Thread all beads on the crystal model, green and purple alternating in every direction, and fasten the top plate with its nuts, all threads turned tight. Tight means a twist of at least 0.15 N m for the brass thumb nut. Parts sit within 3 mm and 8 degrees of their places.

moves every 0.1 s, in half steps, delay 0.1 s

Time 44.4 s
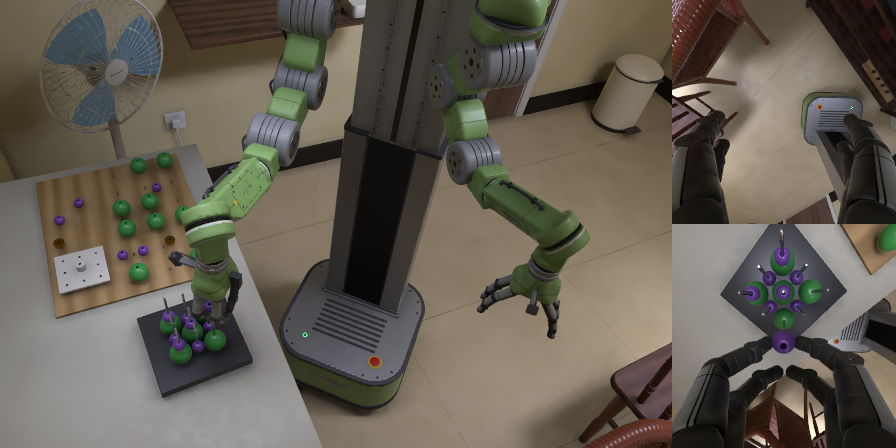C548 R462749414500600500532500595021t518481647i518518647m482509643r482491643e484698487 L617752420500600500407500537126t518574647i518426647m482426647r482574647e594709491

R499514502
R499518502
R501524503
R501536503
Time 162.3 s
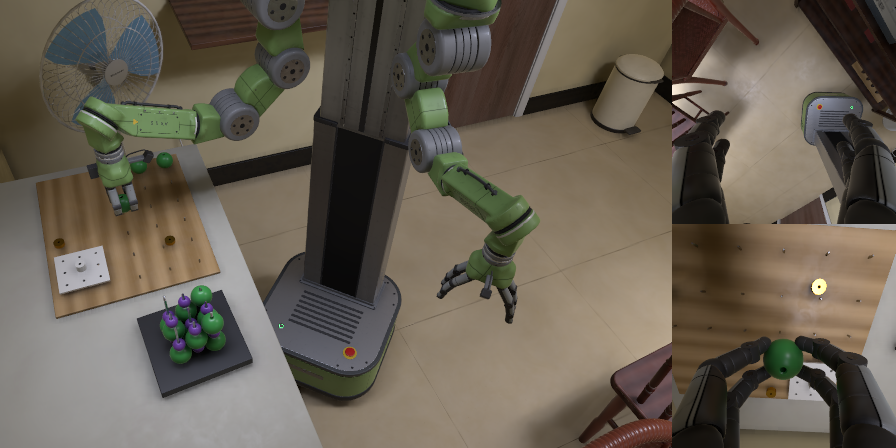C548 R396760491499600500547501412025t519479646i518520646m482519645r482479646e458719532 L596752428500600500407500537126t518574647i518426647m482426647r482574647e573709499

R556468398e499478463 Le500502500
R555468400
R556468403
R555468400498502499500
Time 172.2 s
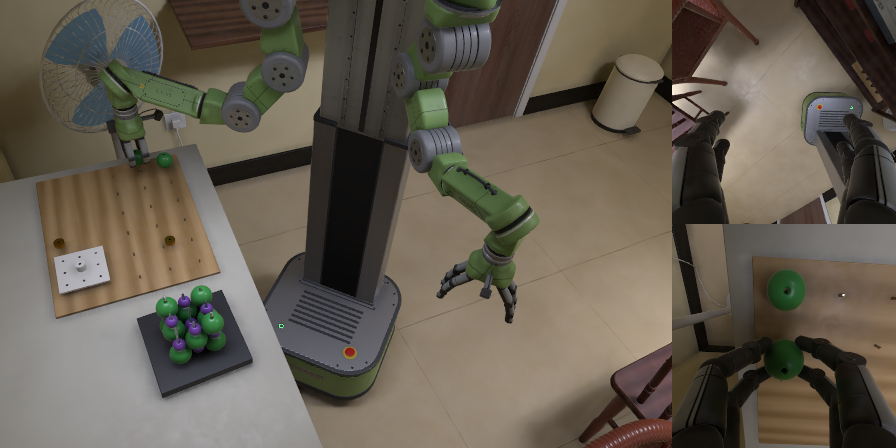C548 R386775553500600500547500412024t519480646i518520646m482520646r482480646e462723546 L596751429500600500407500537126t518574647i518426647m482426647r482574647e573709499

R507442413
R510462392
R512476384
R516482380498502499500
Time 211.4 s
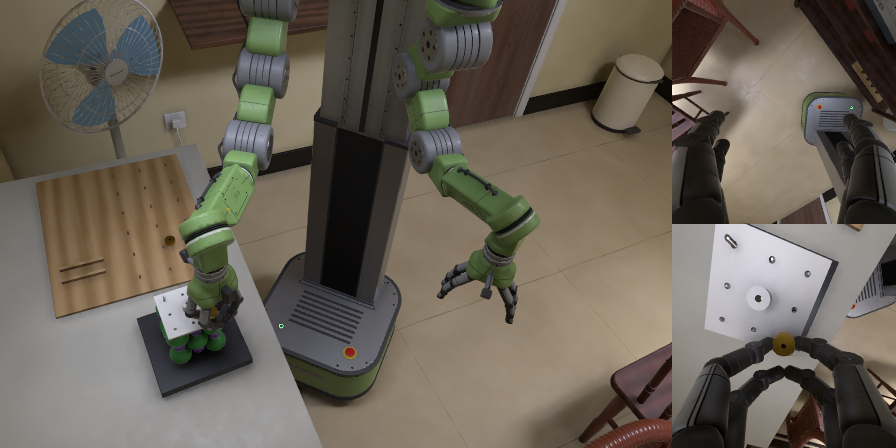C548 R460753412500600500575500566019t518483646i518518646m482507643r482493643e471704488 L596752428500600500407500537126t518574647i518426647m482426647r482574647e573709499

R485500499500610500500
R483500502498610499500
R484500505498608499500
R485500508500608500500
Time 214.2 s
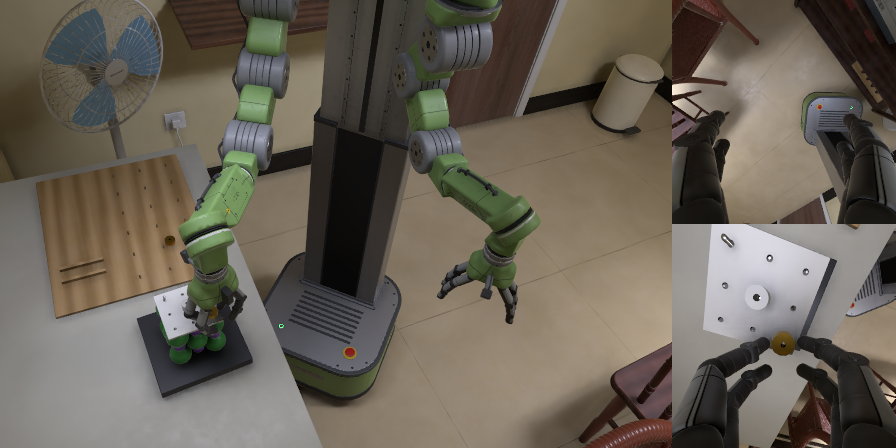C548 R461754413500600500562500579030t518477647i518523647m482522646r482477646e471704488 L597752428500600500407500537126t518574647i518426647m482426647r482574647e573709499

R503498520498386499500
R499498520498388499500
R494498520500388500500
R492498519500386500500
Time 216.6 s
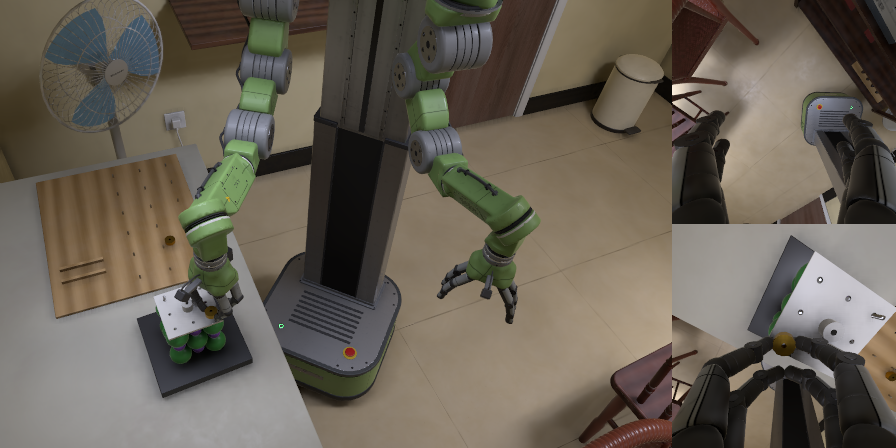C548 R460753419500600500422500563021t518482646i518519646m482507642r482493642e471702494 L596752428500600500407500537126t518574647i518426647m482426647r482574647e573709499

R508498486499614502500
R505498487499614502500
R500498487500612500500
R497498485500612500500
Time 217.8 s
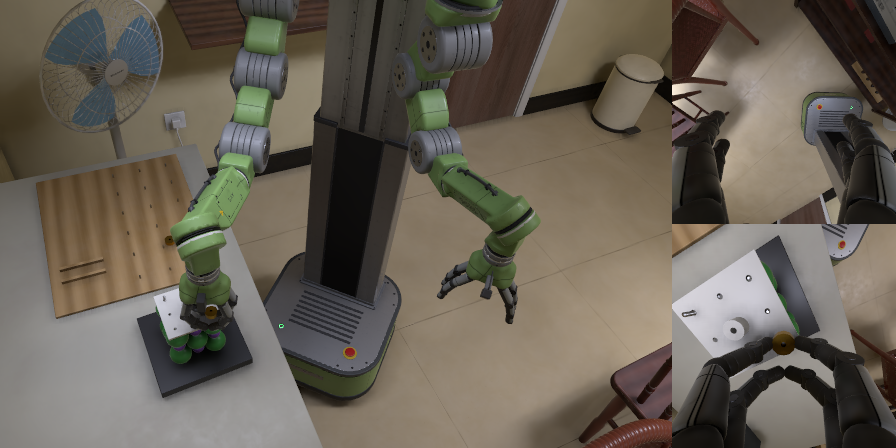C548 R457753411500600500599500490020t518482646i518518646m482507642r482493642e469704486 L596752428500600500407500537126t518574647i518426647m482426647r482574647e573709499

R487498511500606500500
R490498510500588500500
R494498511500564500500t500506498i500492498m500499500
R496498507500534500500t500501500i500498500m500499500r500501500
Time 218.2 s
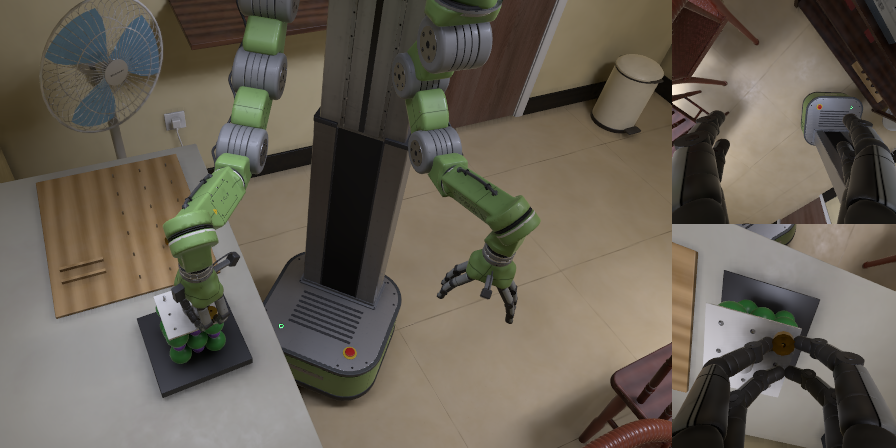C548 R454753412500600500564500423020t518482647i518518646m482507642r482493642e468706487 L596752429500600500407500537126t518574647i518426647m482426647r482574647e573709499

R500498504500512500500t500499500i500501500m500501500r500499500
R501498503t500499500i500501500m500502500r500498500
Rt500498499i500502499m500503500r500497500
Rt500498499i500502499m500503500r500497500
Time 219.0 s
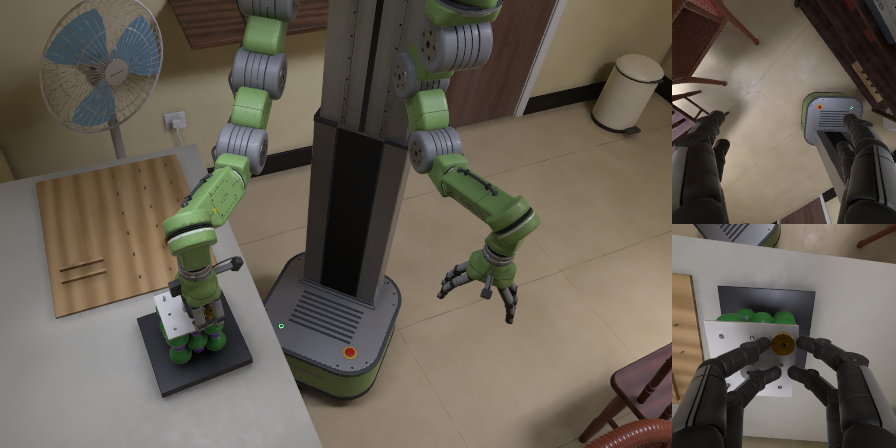C548 R454753413500600500553500415028t518477646i518522646m482512643r482488643e468706487 L597752428500600500407500537126t518574647i518426647m482426647r482574647e573709499

R510500494498408499500m500507502
R514498496500392500500m500504501r500496501
R515498497500386500500
R516498500500386500500m500502501r500498501
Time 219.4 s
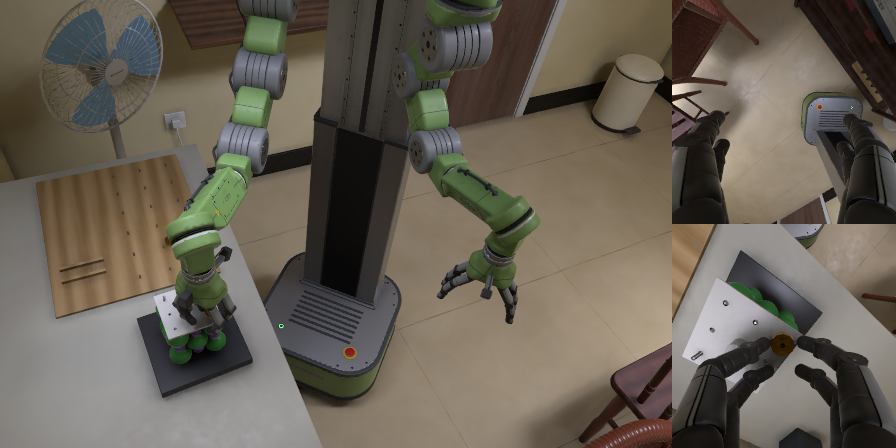C548 R456753411500600500593500464029t518478646i518522647m482521646r482480646e469705486 L596752428500600500407500537126t518574647i518426647m482426647r482574647e573709499

R518498505500386500500
R515498510498386499500
R514498512498386499500
R512500516500386500500
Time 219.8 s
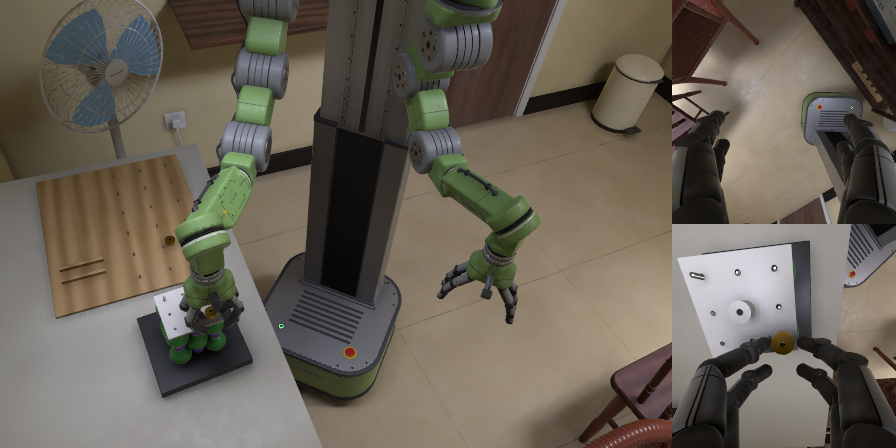C548 R460753411500600500588500548029t518478646i518522647m482522647r482478647e471704487 L597752428500600500407500537126t518574647i518426647m482426647r482574647e573709499

R509500516500386500500
R506498519500386500500
R503498520500386500500
R499500520500384500500
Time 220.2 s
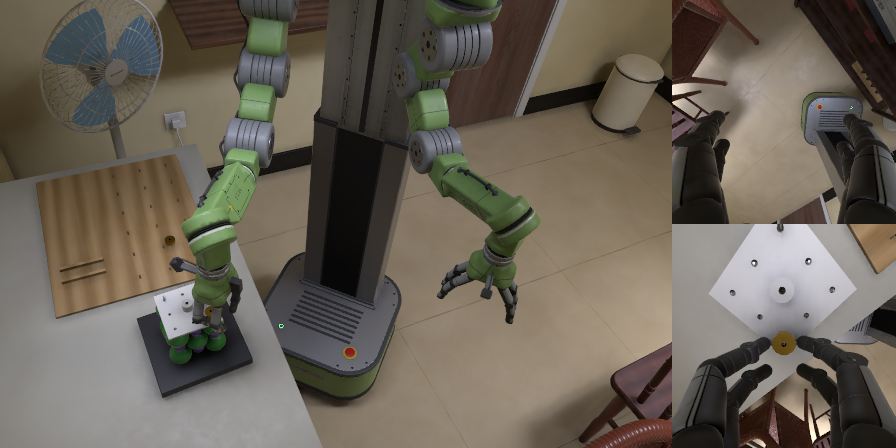C548 R462753414500600500522500598029t518478646i518522647m482522647r482478647e472704490 L597752428500600500407500537126t518574647i518426647m482426647r482574647e573709499

R494500520500386500500
R491498518500386500500
R489498517500386500500
R486498513501386498500
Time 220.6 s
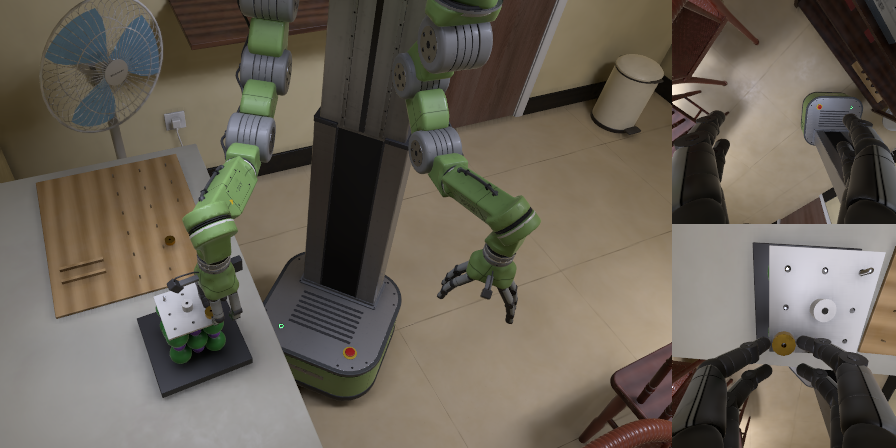C548 R461753418500600500440500580029t518478646i518522647m482522647r482478647e472703494 L597752428500600500407500537126t518574647i518426647m482426647r482574647e573709499

R484500509501386498500
R483498507500392500500
R486498504498412499500
R490498502498436499500t500503500i500496500m500496500r500504500
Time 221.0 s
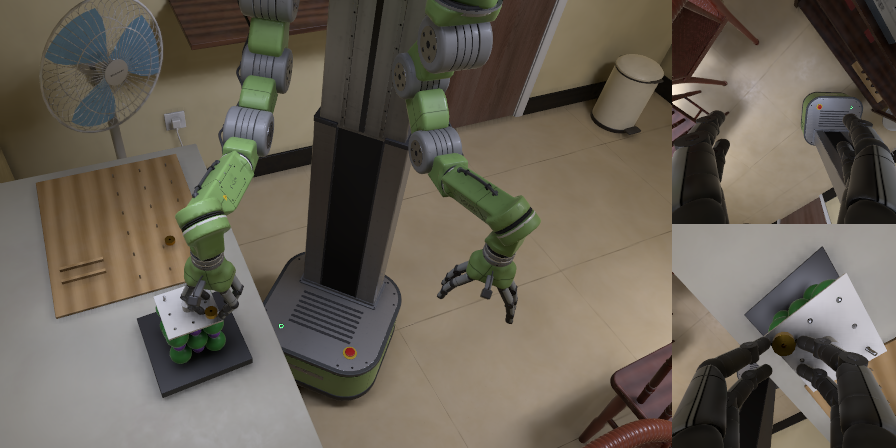C548 R458753420500600500400500508029t518478646i518522647m482522647r482478647e471700495 L596752428500600500407500537126t518574647i518426647m482426647r482574647e573709499

R494500503500466500500t500504500i500494500m500495500r500505500
R498498504500488500500t500504500m500495500r500505500
Rt500504500i500498500m500495500r500505500
Rt500501499i500496498m500497499r500503499
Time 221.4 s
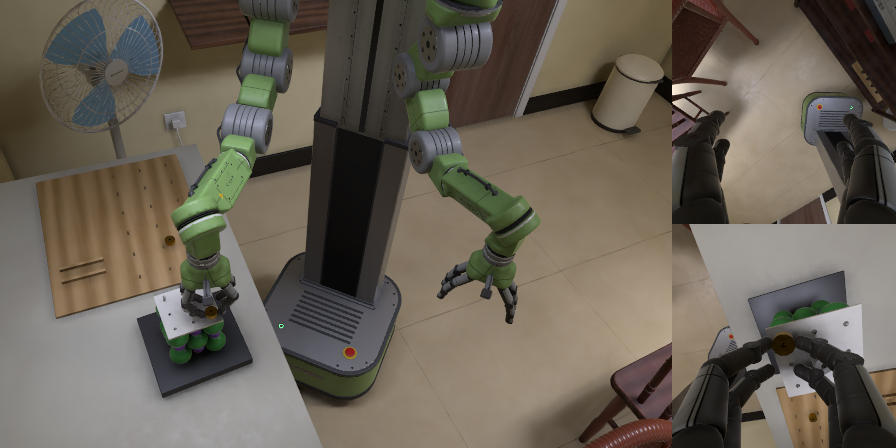C548 R457753420500600500403500478022t518481646i518519647m482518647r482482647e470699495 L596752428500600500407500537126t518574647i518426647m482426647r482574647e573709499

R499500502500500500500t500504498i500490496m500494497r500506497
Rt500508497i500485494m500490495r500510495
Ri500485495m500490496r500510496
Rt500509497
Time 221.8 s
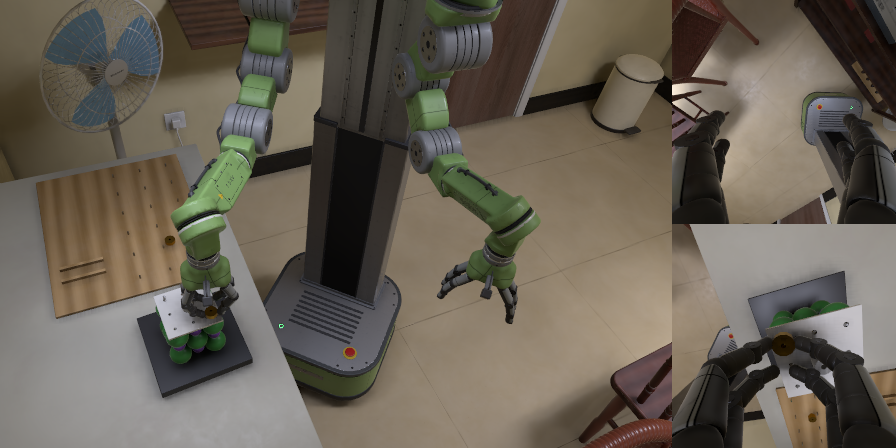C548 R457753420500600500403500477020t518482646i518518646m482511644r482489644e470699495 L596752428500600500407500537126t518574647i518426647m482426647r482574647e573709499

R503498504500506500500
R507498504500534500500m500498500r500502500
R510498503500564500500
R513498500500590500500
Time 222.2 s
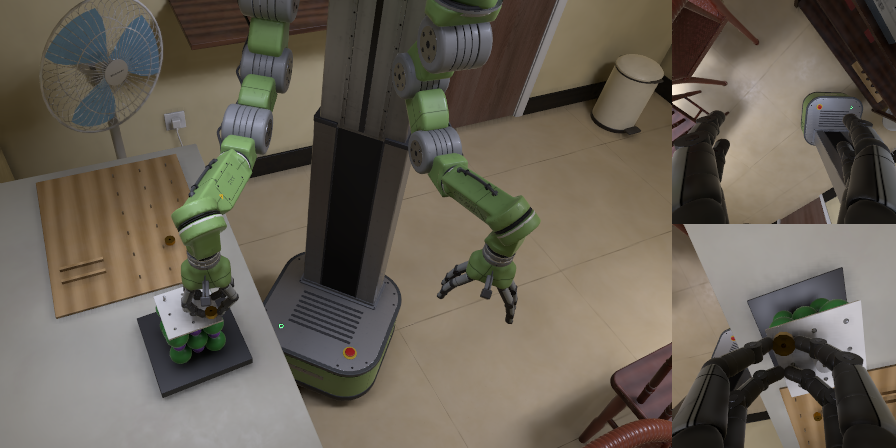C548 R457753420500600500401500488019t518482646i518518647m482507643r482493643e470700495 L596752428500600500407500537126t518574647i518426647m482426647r482574647e573709499

R517498498500608500500
R516498495499614502500
R514498491500614500500
R511498488500614500500
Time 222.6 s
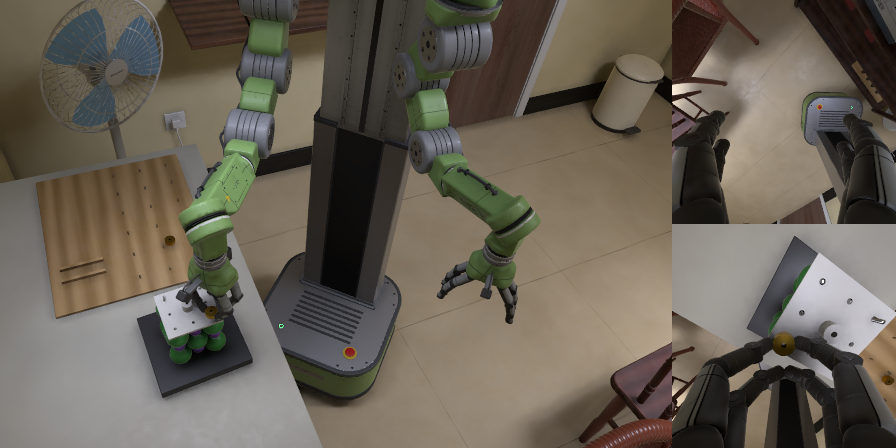C548 R460753419500600500420500560019t518482646i518518647m482507643r482493643e472702495 L596752429500600500407500537126t518574647i518426647m482426647r482574647e573709499

R509498487500614500500
R505498487500614500500
R501498485500614500500
R497498485500614500500
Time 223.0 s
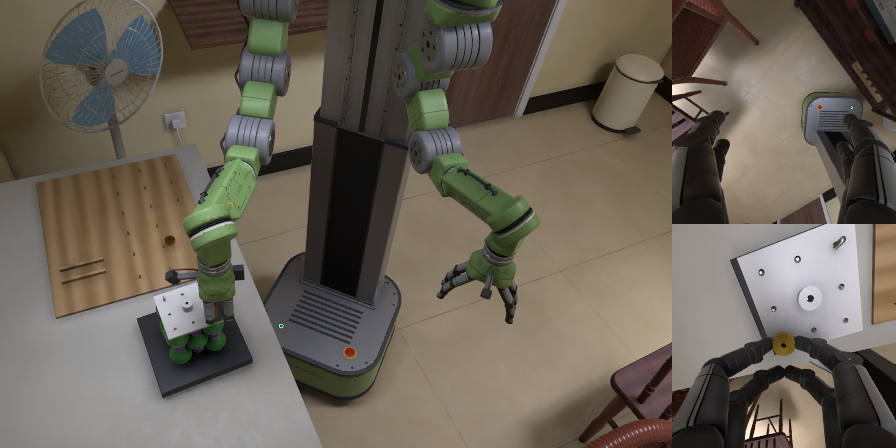C548 R462753416500600500492500600019t518482646i518518647m482507643r482493643e472704491 L596752428500600500407500537126t518574647i518426647m482426647r482574647e573709499

R494498486499614502500
R490498488499616502500
R487498491500614500500
R485498494498614499500
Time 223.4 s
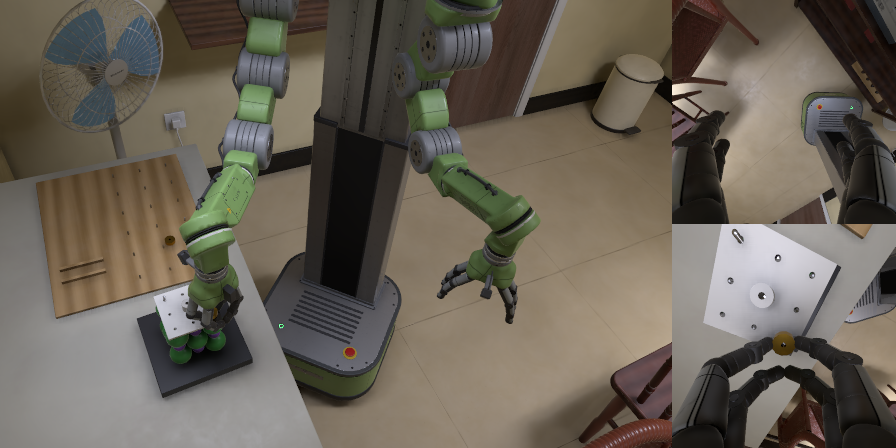C548 R461753412500600500571500571019t518482646i518517647m482507643r482493643e471704488 L596752429500600500407500537126t518574647i518426647m482426647r482574647e573709499

R484498496499614502500
R484498500500614500500
R482498504500616500500
R483498507500616500500
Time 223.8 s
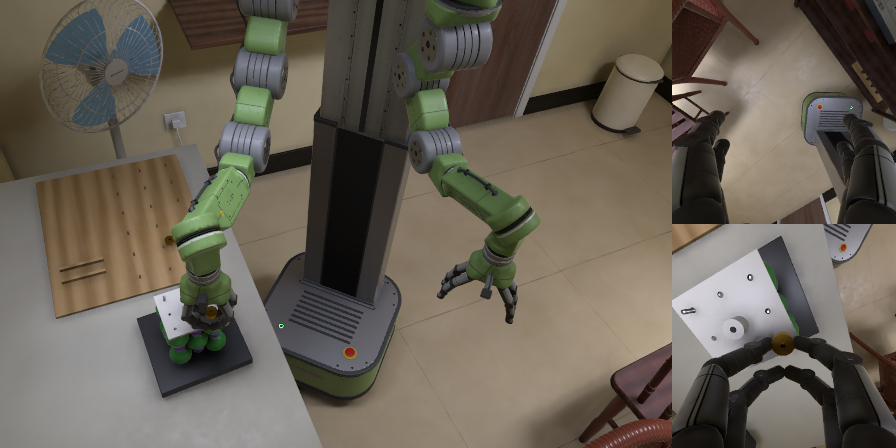C548 R457753411500600500600500493019t518482646i518517647m482507643r482493643e469704486 L596752429500600500407500537126t518574647i518426647m482426647r482574647e573709499

R485498510499610502500
R490498510500590500500
R493498510500566500500t500506498i500491497m500499499r500501499
R496498507500538500500t500502499i500497499m500499500r500501500
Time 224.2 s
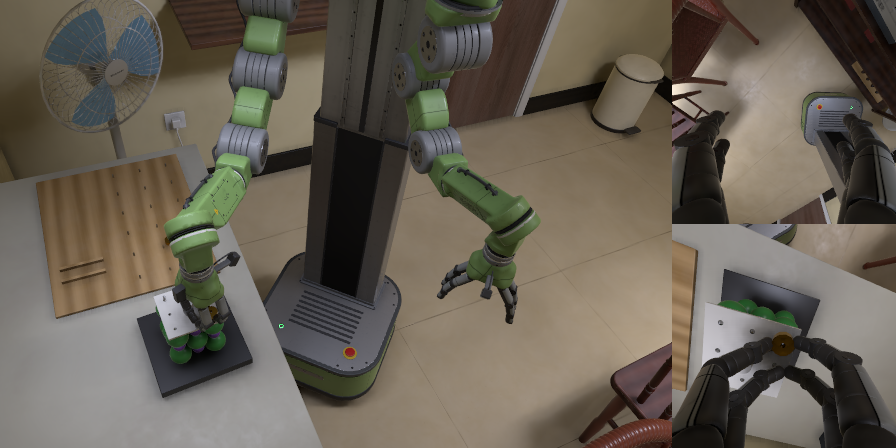C548 R454753412500600500565500424019t518482646i518517647m482507643r482493643e468706487 L597752429500600500407500537126t518574647i518426647m482426647r482574647e573709499

R498498504500514500500t500499500i500501500m500501500r500499500
Rt500499500i500501500m500502500r500498500
Rt500499500i500502500m500502500r500498500
Rt500498500i500503500m500503500r500497500
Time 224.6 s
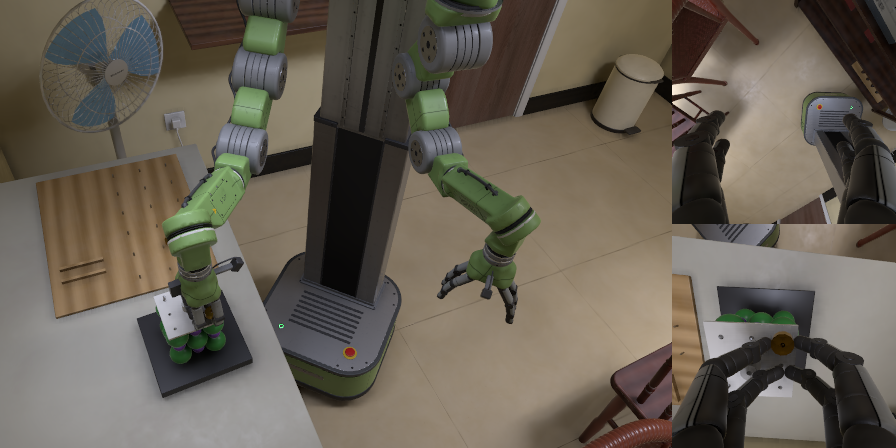C548 R454753413500600500551500414024t518479646i518519647m482508643r482492643e468706487 L597752428500600500407500537126t518574647i518426647m482426647r482574647e573709499

Rt500497500i500503500m500504501r500496501
Ri500503500
R501498503500494500500t500499500m500508502r500492502
R503496499500468500500t500501500m500509502r500491502
R506496497500438500500m500508502r500492502
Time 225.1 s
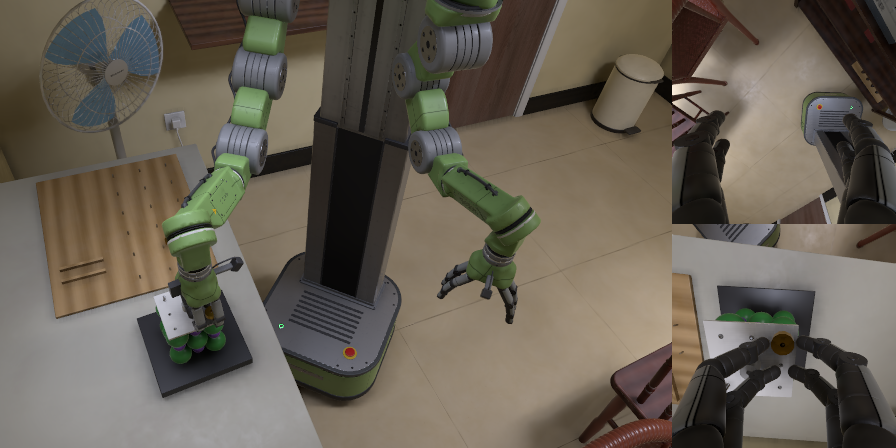C548 R454753413500600500553500415030t518477647i518522647m482513644r482487644e468706487 L596752428500600500407500537126t518574647i518426647m482426647r482574647e573709499

R510496494498414499500m500505502r500495502
R512498495498398499500m500503501r500497501
R515498497500392500500
R516500500500390500500
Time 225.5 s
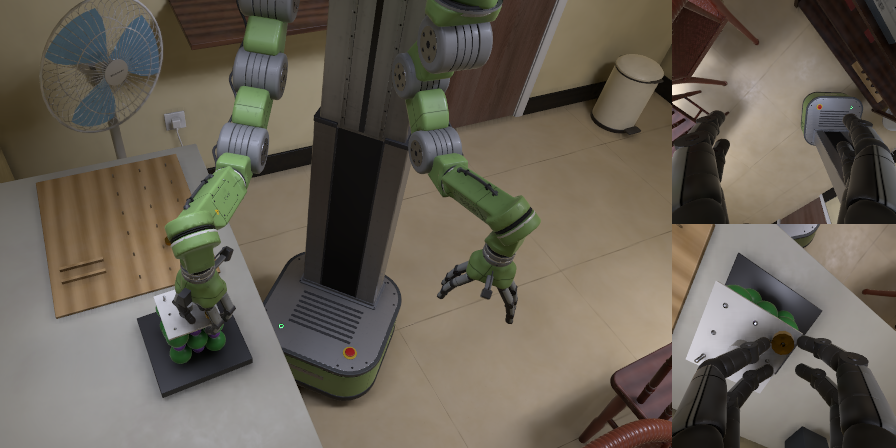C548 R456753411500600500592500460029t518478646i518522647m482521646r482479646e469705486 L597752428500600500407500537126t518574647i518426647m482426647r482574647e573709499

R517498502500390500500m500501500r500499500
R517498507500392500500
R515498510498392499500
R511500513498390499500
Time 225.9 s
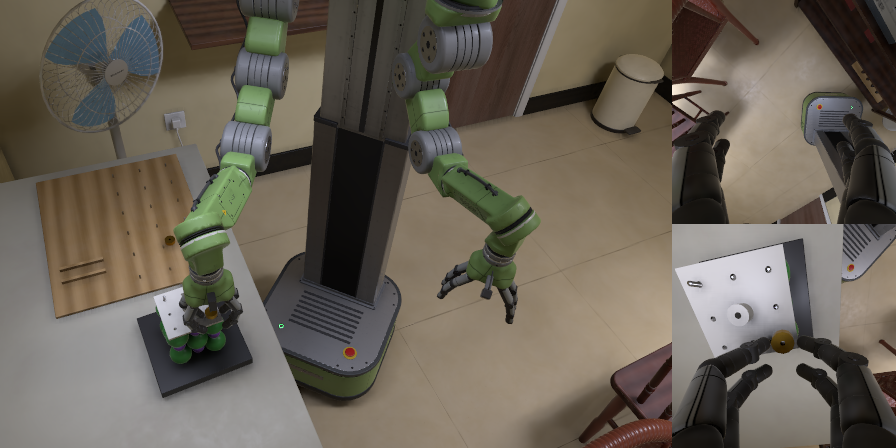C548 R460753411500600500592500539029t518478646i518523647m482522647r482478647e470703486 L597752428500600500407500537126t518574647i518426647m482426647r482574647e573709499

R509498516500390500500
R509498518500390500500
R504500518500392500500
R501500519500392500500
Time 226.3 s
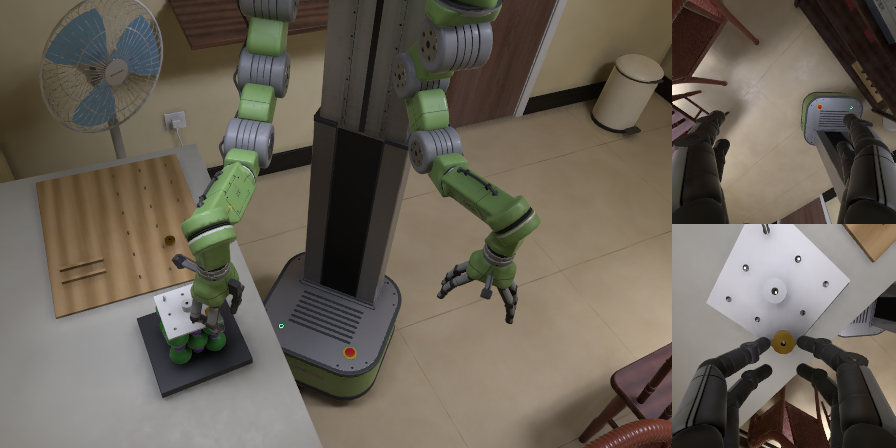C548 R462753414500600500533500594029t518478646i518523647m482522647r482477647e472704489 L597752428500600500407500537126t518574647i518426647m482426647r482574647e573709499

R497498519500390500500
R492498519500390500500
R491500518500392500500
R490498515500390500500
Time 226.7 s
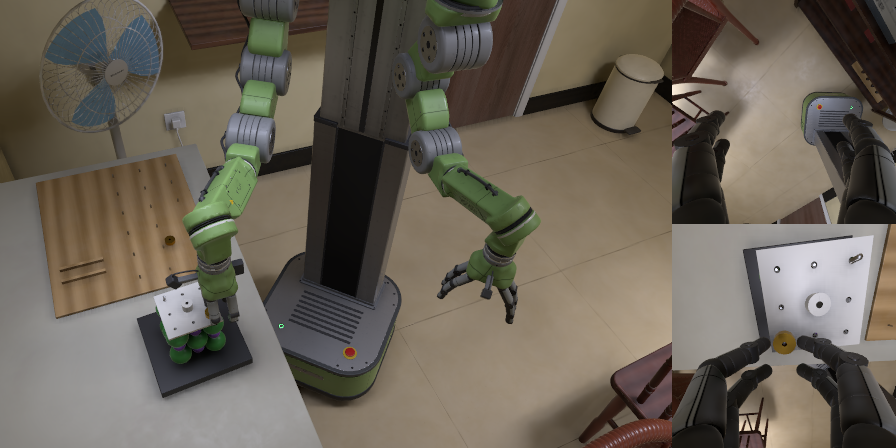C548 R462753417500600500453500589029t518478646i518523647m482522647r482477647e472703493 L597752428500600500407500537126t518574647i518426647m482426647r482574647e573709499

R486498513500390500500
R484500509500396500500
R487502507500414500500
R491500504500436500500t500503500i500496500m500497500r500503500
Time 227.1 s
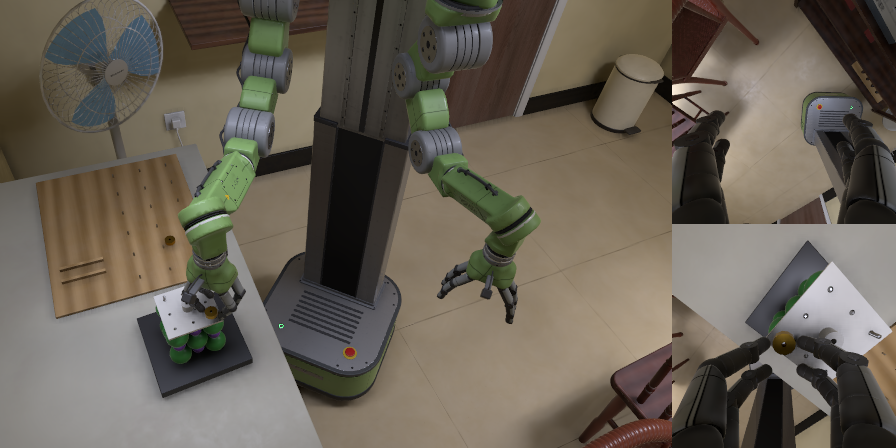C548 R459753420500600500404500527029t518478646i518523647m482522647r482477647e471701495 L597752428500600500407500537126t518574647i518426647m482426647r482574647e573709499

R494500503500464500500t500505500i500494500m500495500r500505500
R496500503500486500500r500505500
Rt500505500i500499500m500495500r500505500
Rt500501500i500497499m500499500r500501500
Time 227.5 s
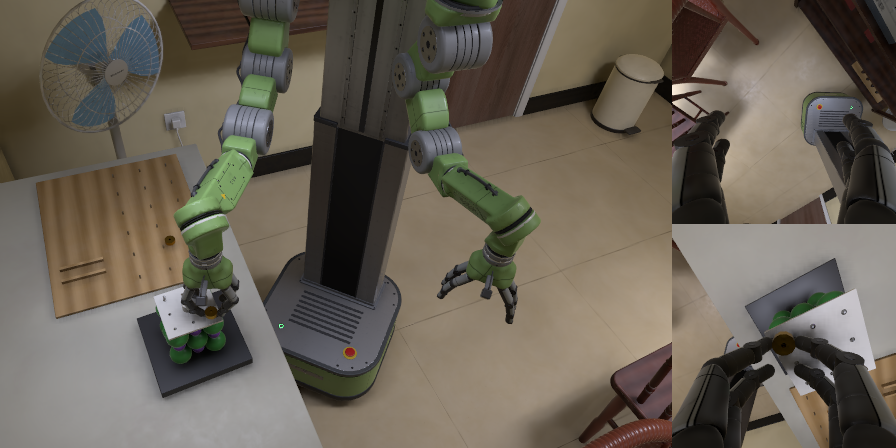C548 R457753420500600500400500496022t518481647i518519647m482519647r482481647e471700496 L596752428500600500407500537126t518574647i518426647m482426647r482574647e573709499

Rt500504498i500492497m500495498r500505498
Rt501507497i500486495m500491496r500509496
Rt501510496i500484494m500489495r500511495
Ri500485495m500492497r500508497
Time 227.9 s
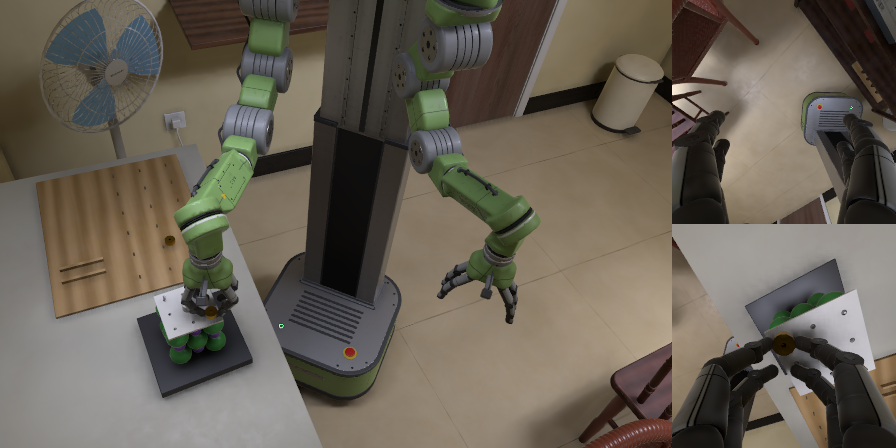C548 R457753420500600500400500496020t518482646i518518647m482513645r482487645e471700496 L597752428500600500407500537126t518574647i518426647m482426647r482574647e573709499

R501498503500504500500
R505498503500526500500
R509498500500556500500
R513498498500582500500
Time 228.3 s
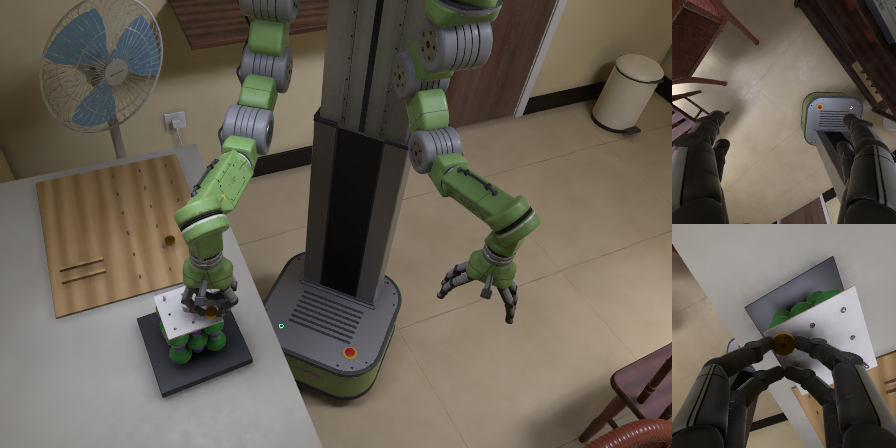C548 R458753420500600500400500504019t519482646i518518647m482507642r482493642e471700496 L596752428500600500407500537126t518574647i518426647m482426647r482574647e573709499

R514498496498600499500
R514498491498608499500
R512500490500610500500
R508498489500608500500
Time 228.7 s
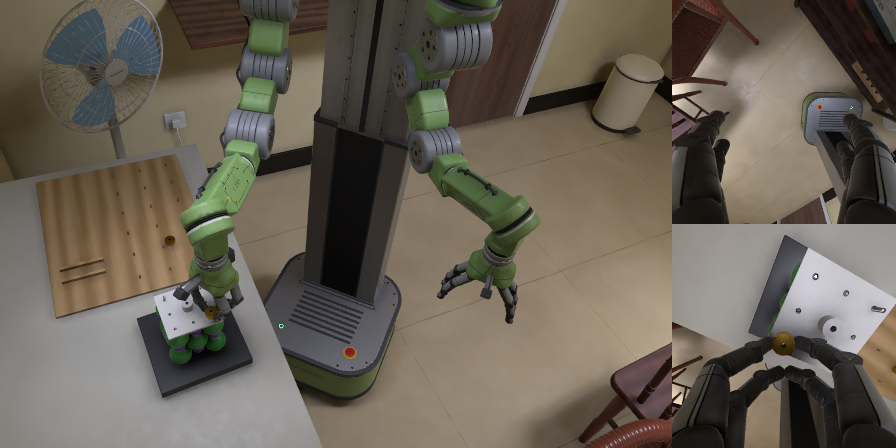C548 R461753419500600500427500568019t519483646i518518647m482507642r482493642e472703494 L596752429500600500407500537126t518574647i518426647m482426647r482574647e573709499

R508498486500610500500
R503498486500610500500
R499498486500610500500
R496498486500608500500
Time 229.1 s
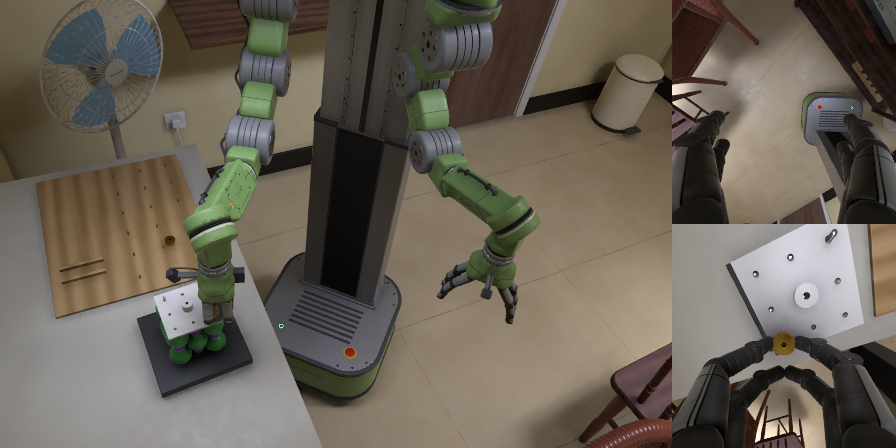C548 R462753415500600500500500600019t519483646i518518647m482507642r482493642e472704491 L596752428500600500407500537126t518574647i518426647m482426647r482574647e573709499

R493498487499608502500
R490498490499610502500t499509497i501485495
R487498491498610499500i501485495
R485498494498610499500i501485495
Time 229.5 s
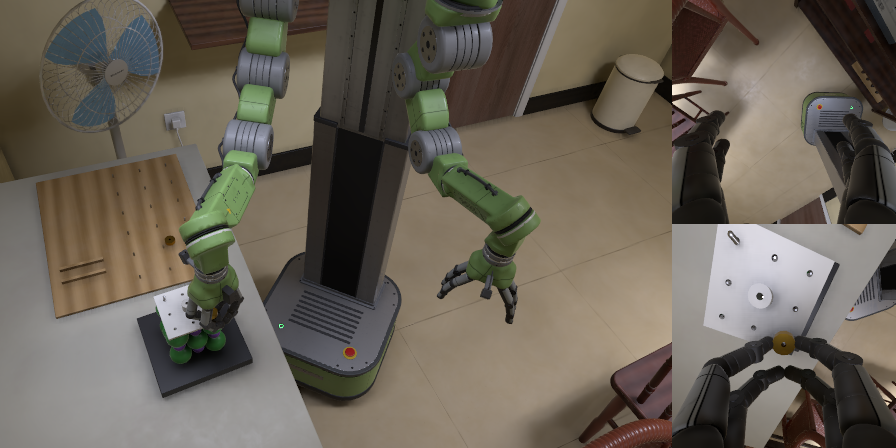C548 R461754412500600500573500568019t519482646i518518647m482507642r482493642e471704488 L596752428500600500407500537126t518574647i518426647m482426647r482574647e573709499

R485498499500610500500i501485495
R484500500500610500500i501486495
R483498502500610500500i501486495
R485498508500608500500i501486495
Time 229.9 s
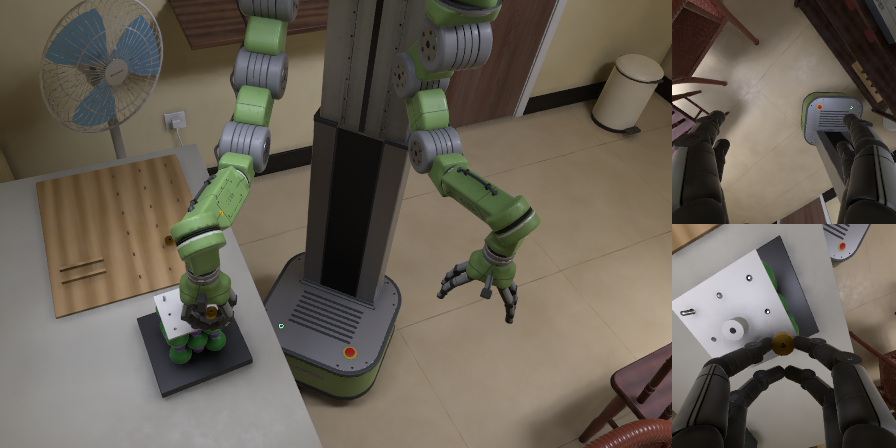C548 R457754411500600500600500492019t518482647i518517647m482507642r482493642e469704486 L596752429500600500407500537126t518574647i518426647m482426647r482574647e573709499

R485498510500608500500i501486495
R490500510500592500500i501486495
R493498510500570500500t500508497i501489496
R496498507500542500500t500503499i500496499m500499500r500501500
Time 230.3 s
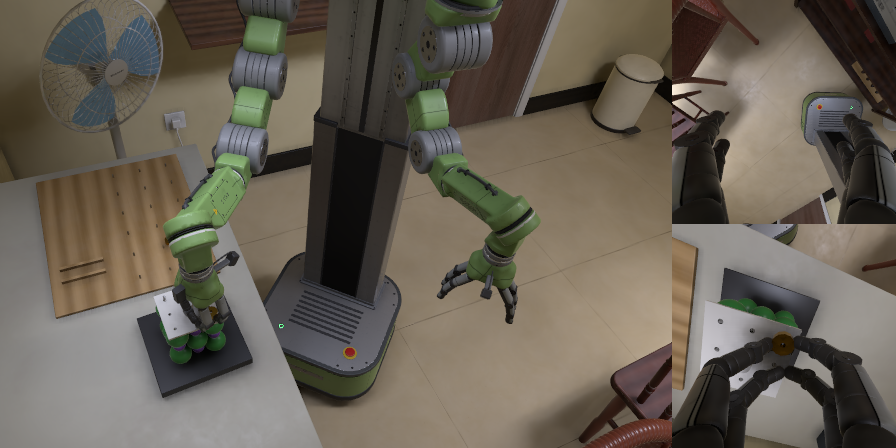C548 R454754412500600500567500425019t518482647i518517647m482507642r482493642e468706487 L596752428500600500407500537126t518574647i518426647m482426647r482574647e573709499

R498500504500516500500t500499500i500501500m500501500r500499500
R498498504500504500500t500499500i500501500
Rt500499500i500502500m500502500r500498500
Rt500498500i500502500m500503500r500497500
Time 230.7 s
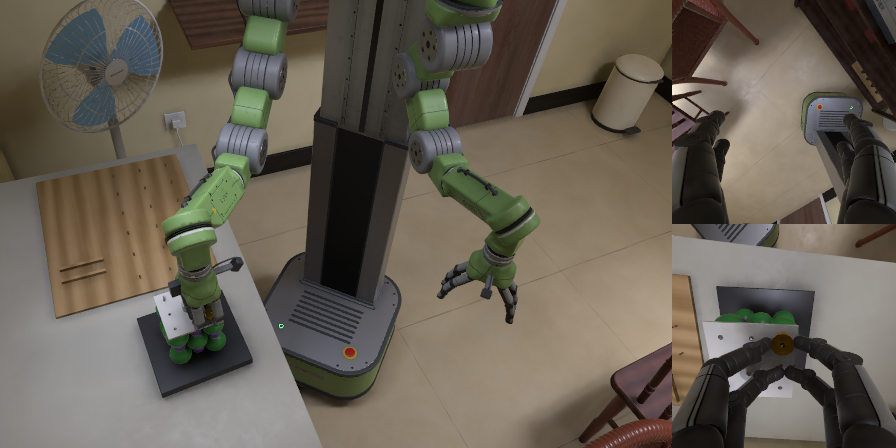C548 R454753413500600500551500414022t518480647i518518647m482508643r482492643e468706488 L597752428500600500407500537126t518574647i518426647m482426647r482574647e573709499

R501500503t500496499i500504499m500504500r500496500
Rt500497500i500504500m500506501r500493501
Rt501500500m500508503r500491503
R499498502500492500500i500501500m500509503r500491503
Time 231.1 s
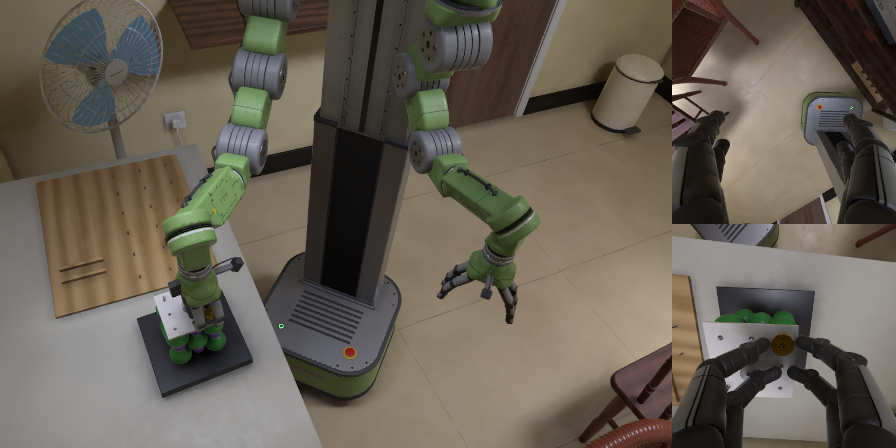C548 R454754413500600500551500414029t518477646i518522647m482512643r482488643e468707488 L597752428500600500407500537126t518574647i518426647m482426647r482574647e573709499

R503496499500466500500r500492503
R505496496500438500500r500492502
R508496493500414500500r500496501
R513498493500396500500m500502501
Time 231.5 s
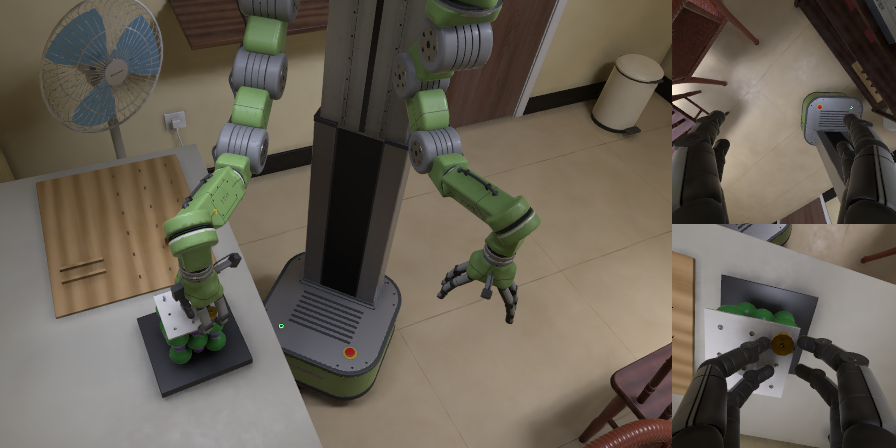C548 R455753412500600500570500429029t519478647i518523647m482520646r482479646e468706487 L597752428500600500407500537126t518574647i518426647m482426647r482574647e573709499

R515498497498390499500
R518498500498390499500
R518498505500390500500
R516498508500388500500
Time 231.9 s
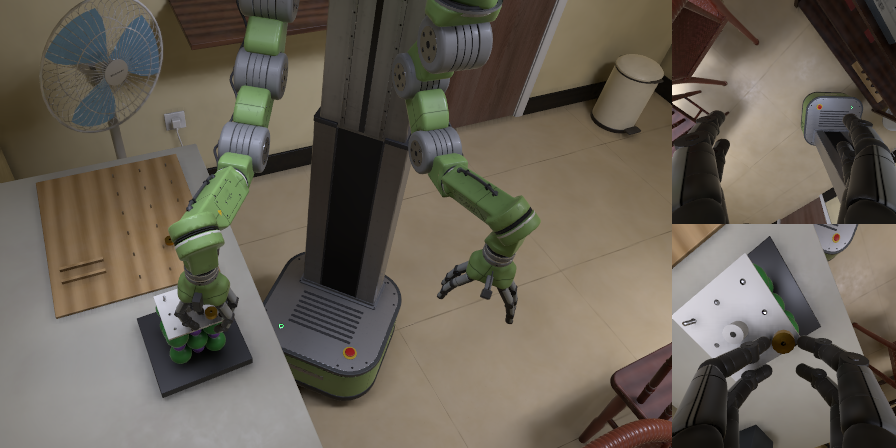C548 R458753411500600500600500501029t519478647i518523647m482522647r482478646e470704486 L596752428500600500407500537126t518574647i518426647m482426647r482574647e573709499

R513498509500388500500
R511498513500390500500
R509498516500390500500
R509500518498390499500m500501500
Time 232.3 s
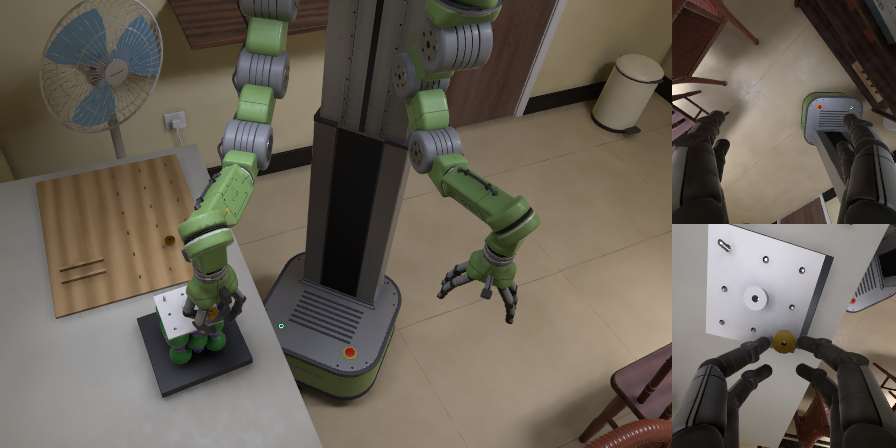C548 R461753412500600500566500575029t519478647i518523647m482522647r482478646e471703488 L597752428500600500407500537126t518574647i518426647m482426647r482574647e573709499

R504500518498390499500
R501498519500388500500
R497498519500390500500
R492500519500390500500
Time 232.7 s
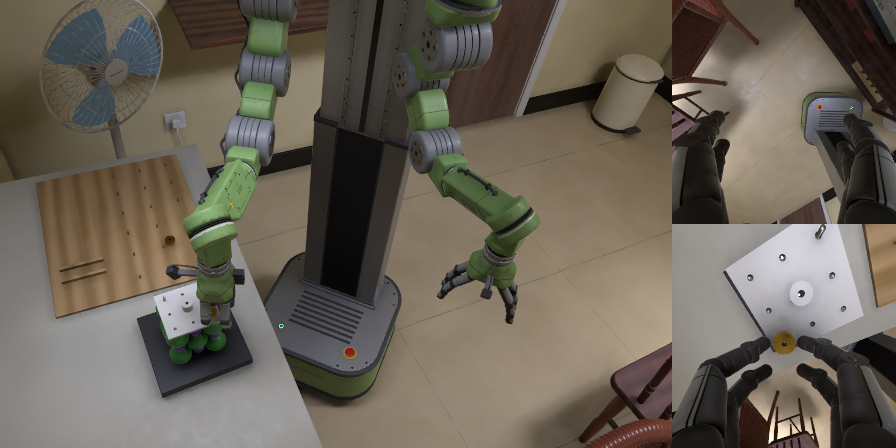C548 R462753416500600500489500599029t519478647i518523647m482523647r482478646e472703492 L597752428500600500407500537126t518574647i518426647m482426647r482574647e573709499

R491500518500388500500
R490498515500388500500
R484498512500390500500
R484498509500394500500
